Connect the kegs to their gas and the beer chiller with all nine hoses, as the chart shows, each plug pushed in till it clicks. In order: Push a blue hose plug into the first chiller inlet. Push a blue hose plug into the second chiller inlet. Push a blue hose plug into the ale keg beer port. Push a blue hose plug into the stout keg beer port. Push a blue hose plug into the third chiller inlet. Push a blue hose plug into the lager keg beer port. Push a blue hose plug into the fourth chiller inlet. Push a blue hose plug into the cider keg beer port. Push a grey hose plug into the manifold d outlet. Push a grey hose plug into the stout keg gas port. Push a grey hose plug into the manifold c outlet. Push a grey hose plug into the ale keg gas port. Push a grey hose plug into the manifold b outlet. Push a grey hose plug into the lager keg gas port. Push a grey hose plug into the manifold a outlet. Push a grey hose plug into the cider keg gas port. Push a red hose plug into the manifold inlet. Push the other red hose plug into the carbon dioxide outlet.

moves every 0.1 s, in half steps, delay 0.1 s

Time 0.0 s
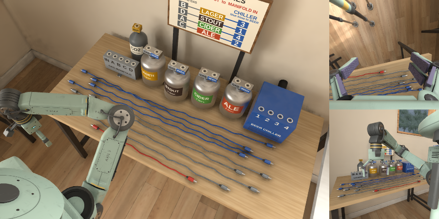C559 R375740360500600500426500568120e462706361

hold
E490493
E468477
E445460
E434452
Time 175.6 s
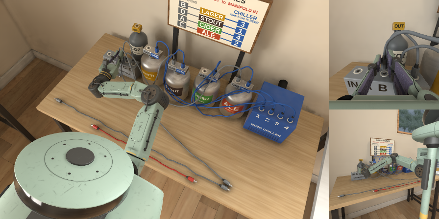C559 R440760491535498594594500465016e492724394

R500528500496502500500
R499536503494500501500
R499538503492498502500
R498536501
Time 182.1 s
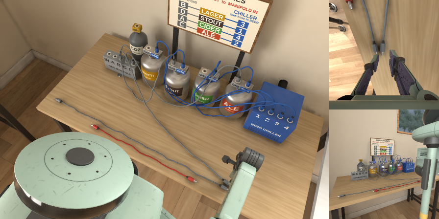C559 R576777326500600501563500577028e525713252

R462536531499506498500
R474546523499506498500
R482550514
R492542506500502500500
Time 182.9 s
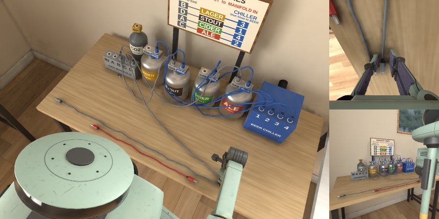C559 R570791331501600500567500575028e527717252

R510502497
R512500501
R512500501
R510502497
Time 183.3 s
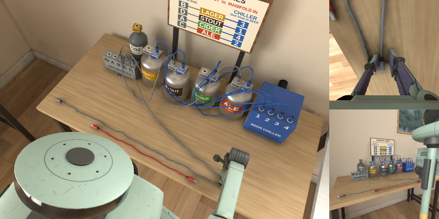C559 R572791331501600500567500575028e528718253

hold
hold
hold
R500500500500500500472
hold
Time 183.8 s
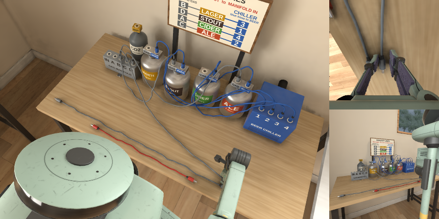C559 R573792331501600500567500575028e528718253

hold
hold
hold
hold
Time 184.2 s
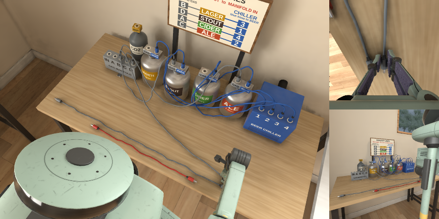C559 R573792331501600500567500575016e528718253

hold
hold
R494476505507496517500
R487448514515490537500
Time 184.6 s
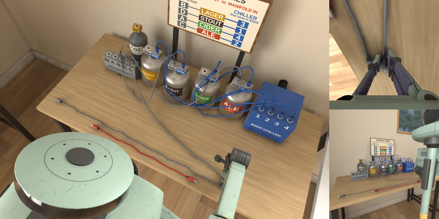C559 R572791331500600500566500575015e528719253

R472430528522486551500
R458424545527486556500
R443420559531490558500
R434422568530496557500
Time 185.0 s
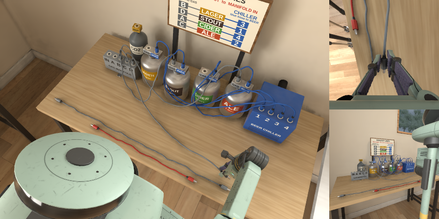C559 R567779336470594512559509580015e532722256

R425426578529500555500
R424430583529504550500e523536522
R419432590527510547500e517534516
R416434594523514544500e513532511
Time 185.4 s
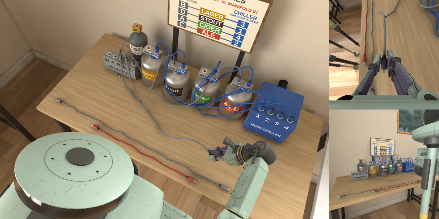C559 R553764351438573529554513583015e537729261

R415438597521518541500e507528505
R417442600521522536500
R416444603519526531500
R418448602518528529500e505522506
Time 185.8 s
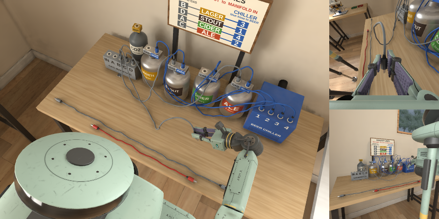C559 R534750373425546548561517578015e540736264

R415452605518530526500e505522506
R418458606519530524500e508516511
R420462605520532521500e511516517
R421464607521534518500
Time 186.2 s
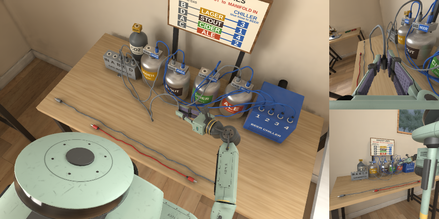C559 R519742392429529565570520568015e541738266

R419466608523536517500
R422468609524538517500
R423472608525540514500
R423472611527542513500
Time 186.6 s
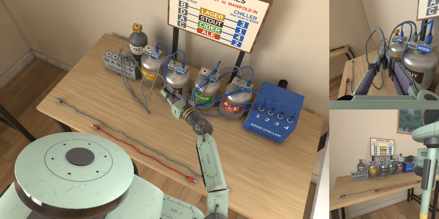C559 R503735414444510583582520553015e546739274

R431476609527542508500
R436480610525544505500e523440669
R444482617521550500500e502428702
R457484620514556497500e471422721
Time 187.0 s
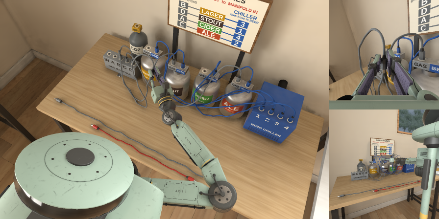C559 R488730437470491595593517531015e552729302

R469484618506562490500e444424717
R478486613497564486500e428456703
R487490604487562484500e420490680
R496494595479558486500e420502648
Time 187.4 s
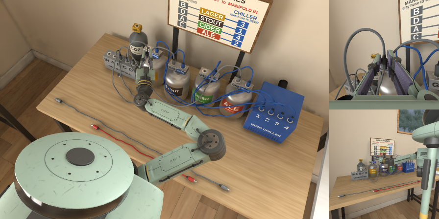C559 R481726462509485599599511493015e543717344

R502498578477546490500e424494610
R507500560480534492500
R507498535487520498500
hold
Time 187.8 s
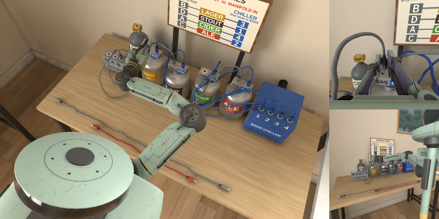C559 R481726479542498591591498458015e526716369

R501500502
hold
hold
hold
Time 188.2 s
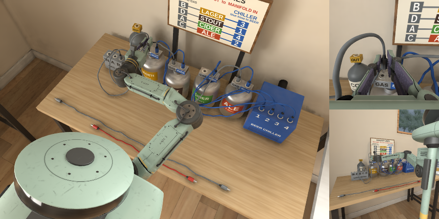C559 R481726480543499590590498457015e526715370

hold
hold
hold
hold
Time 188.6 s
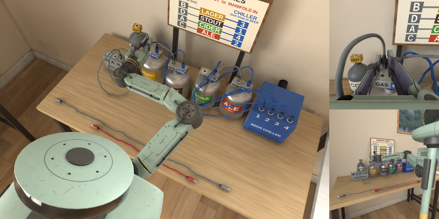C559 R481726480543499590590498457015e526716370

hold
hold
hold
R499490498
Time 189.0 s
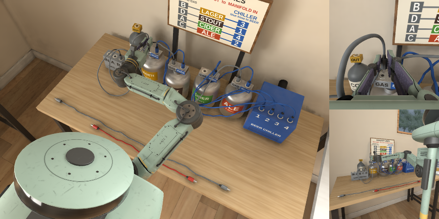C559 R481726480543499590590498457015e526716370

R495478496
R495464494e503498496
R496460493e506512499
R498468496e504512500
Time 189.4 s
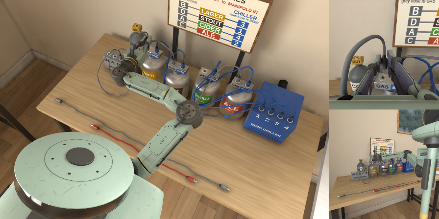C559 R480722479543499590590498457015e526715369

R501476502
R503490510
R504504516
R503522514
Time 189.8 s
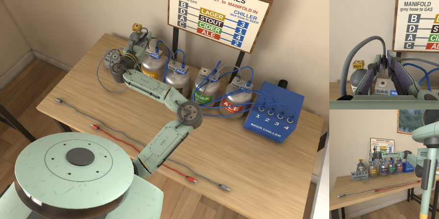C559 R481717479543499590590498457015e527716369

R502532508
R498536501
R496534497
R497526495
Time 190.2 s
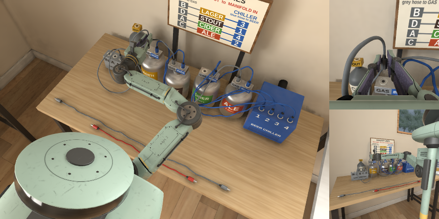C559 R481723481543499590590498457015e527720371

R498514496
R499506498
hold
hold
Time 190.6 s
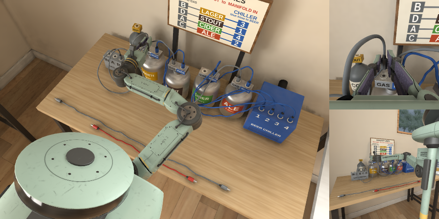C559 R480726480543499590590498457015e527721371

hold
hold
hold
hold
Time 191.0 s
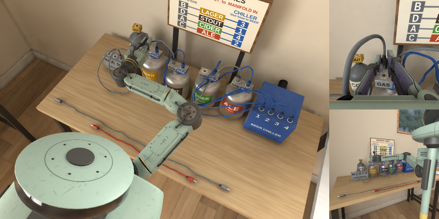C559 R480726480543499590590498457015e527721371

R502504508500496500500
R503506514500492500500
R505508522500490500500
R501506524500488500500
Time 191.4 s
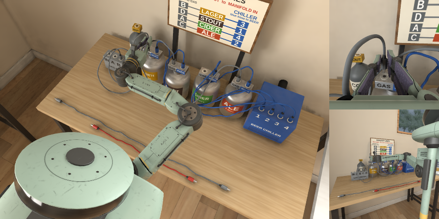C559 R481727482540499592592498460015e528721371

R501504520500488500500
R502500508500490500500
R503496492500494500500
R499494480500496500500
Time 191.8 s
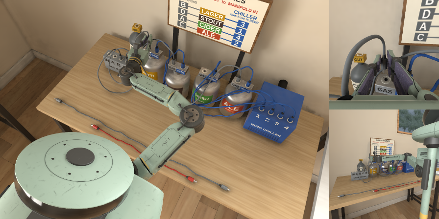C559 R481727485533499595595498467015e530723368

R499494476
R500492479
R500494487
R500498491
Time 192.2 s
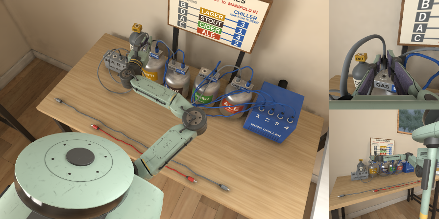C559 R481726481532499595595498468015e532722366

hold
hold
hold
hold
R501506502505500497500
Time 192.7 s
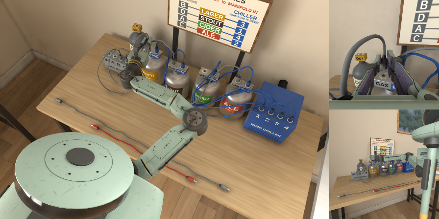C559 R481726480532499595595498468015e532721365

R501512502510500497500
R501516502
R498512501
R498514501
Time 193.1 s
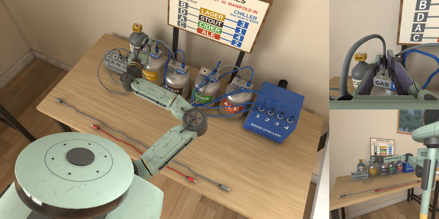C559 R481728480532494595595499468015e532724366

R500520500
R500528500496500502500
R500534500495500503500
R500538500492500502500e499506503
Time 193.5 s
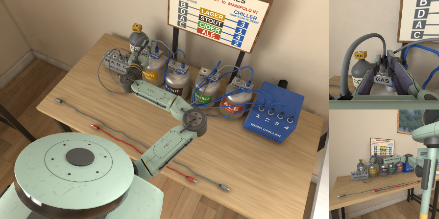C559 R481732480532495595595499468015e532726367

R500536500492500502500e502500499
R500536500490500503500
R500532500
hold
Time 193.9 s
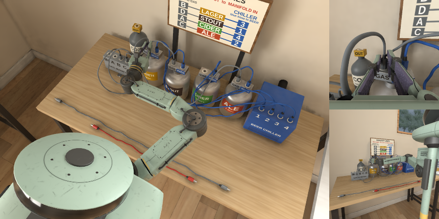C559 R481733480532494595595499468015e532726367

R500530500
R500522500495500503500
R500514500496500502500
R500506500498500501500
R500500500
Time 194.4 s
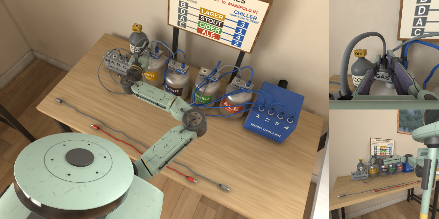C559 R481733480532494595595499468015e532727367

hold
R500500500500500500500
hold
hold
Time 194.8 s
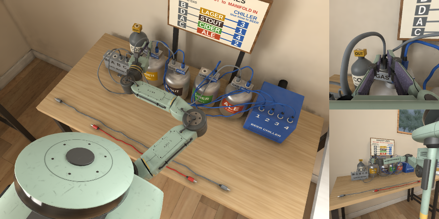C559 R481733480532494595595499468015e532726367

R500500500500500500513
hold
hold
hold
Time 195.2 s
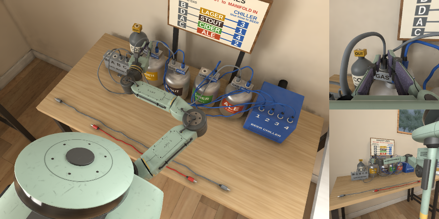C559 R481733480531494595595499468025e532726367

R499498494
R488496464
R474494428498498501500
R459494400488490507500
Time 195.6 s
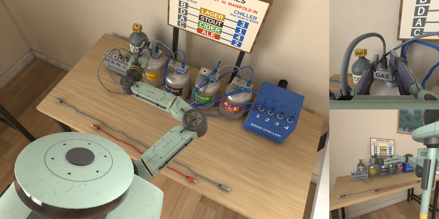C559 R479733475531494595595499469029e534725364

R447496390476484515500
R434502397464478526500
R425506408455478535500
R418510426450482542500e496484497
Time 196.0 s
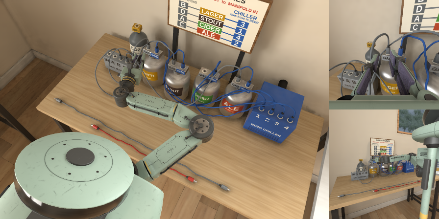C559 R470732456521511597597504478029e538722357

R409512435446488544500e478486527
R398512443445496545500
R393514452445504542500
R387518462446512540500
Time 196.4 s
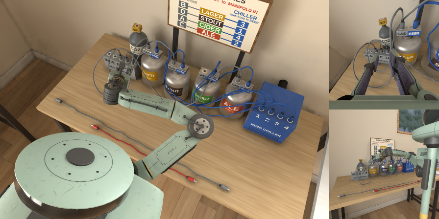C559 R452734442504549587594527481029e534720362

R382520469447518537500
R379522476452524534500e395480584
R381524484455530530500
R379526489459534529500
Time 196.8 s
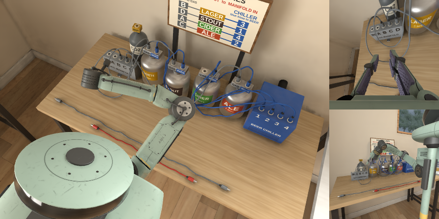C559 R425739435496579561579540454029e510716383

R376530495460536528500
R376534500467540527500
R378536503469544523500e385512543
R380538509471548522500e384514534
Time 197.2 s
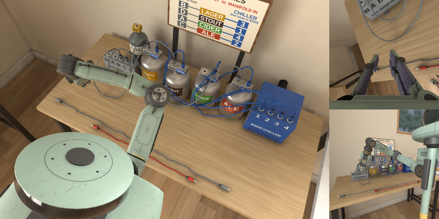C559 R403744434494591541559537428029e491717393

R382542512472550519500e382518526
R388548514475552517500e383522518
R393554516478556514500e386526510
R400560516479560511500e391530503
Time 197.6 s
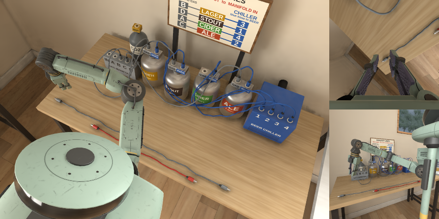C559 R379753435493597523524524406029e466720398

R412564517479562507500e393532495
R431564516480562504500e405532491
R450564513482560500500e417530489
R471558509485550497500
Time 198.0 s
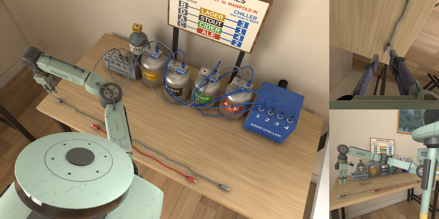C559 R360766438496600509480508402029e443727397

R487548505486540496500
R497528504492524497500
hold
hold
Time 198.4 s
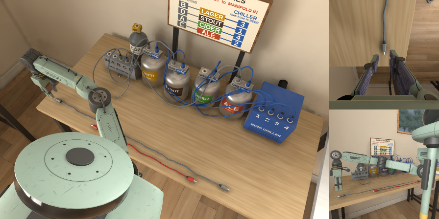C559 R356775439500600499453499412029e433731395

hold
R514516493
R528534485500502500500
R531550486500504500500
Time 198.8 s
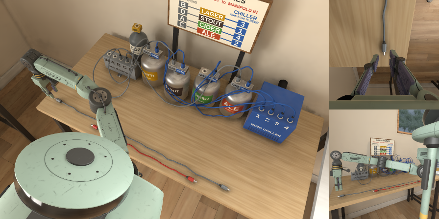C559 R357776438500600500453500412029e435732396

R522552491
R511550494e523522506
R504542498
R502530499
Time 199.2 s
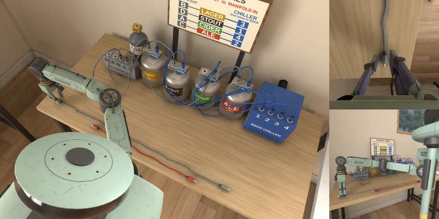C559 R362787436500600500451500413029e443738399

R500522500
R500512500
hold
hold
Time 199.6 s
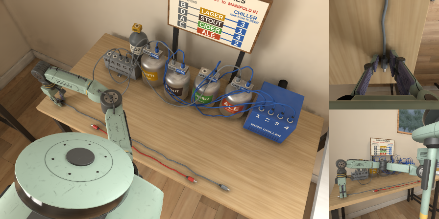C559 R362791436500600500451500413029e444740399

R500500500500500500472
hold
hold
hold
hold
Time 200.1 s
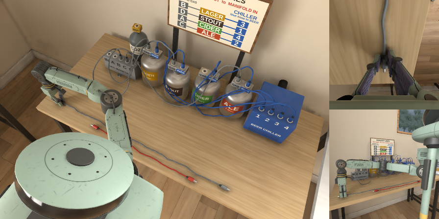C559 R362791436500600500451500413016e444740399

hold
hold
hold
hold
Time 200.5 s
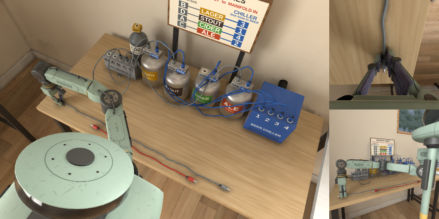C559 R362791436500600500451500413016e444740399

hold
R503472505510486497500
R508442511519470492500
R516418526526458489500e507440496
R527414542530452484500
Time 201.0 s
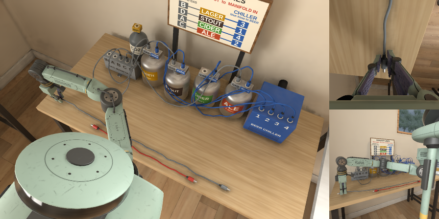C559 R363782439503599512468512406016e445734399

R538420559530450480500
R550430573531452473500
R558442585531458468500e514452493
R562454587529462465500e514458493
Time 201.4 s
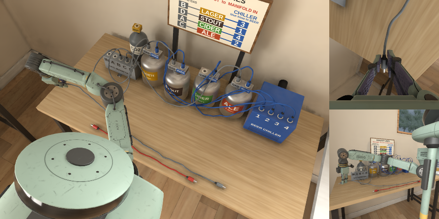C559 R371768451511594532501532405016e447725398

R567462589527466461500e512466493
R571468592527468457500
R573476592527470452500
R574482590526474450500
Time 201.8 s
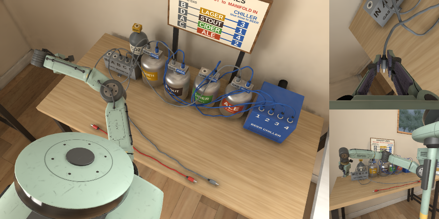C559 R387760472528578556538544419016e450718397

R574486585524476447500e508490498
R576488580525478444500e509492500
R578492575526482441500e509496500
R580496566527486439500
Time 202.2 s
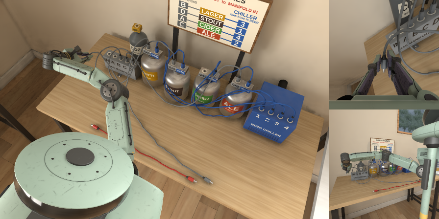C559 R401757487542556571563538432016e451716396

R578498554524488438500
R580500541523492436500e523522509
R578502524522494439500e531526511
R579506508519498442500e543528509
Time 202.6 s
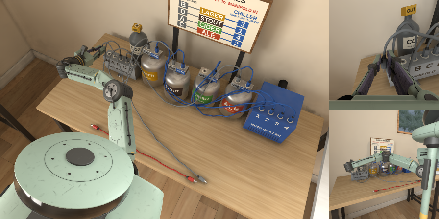C559 R417756498554521581580516442015e454718397

R573506489514500459500e550514505
R563506478509502475500e547500500
R536500483e526492498
R513500495501502497500
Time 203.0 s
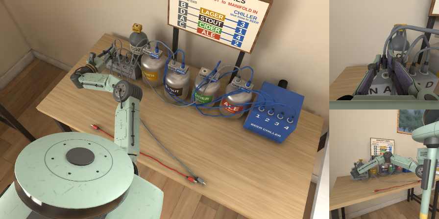C559 R431757495556499583583500444015e464721399

hold
R500502500
hold
hold
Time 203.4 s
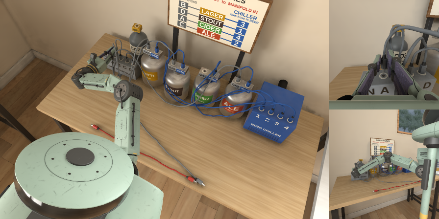C559 R432757495557499582582500443015e465721398

hold
hold
R498508501
R497514504499500498500
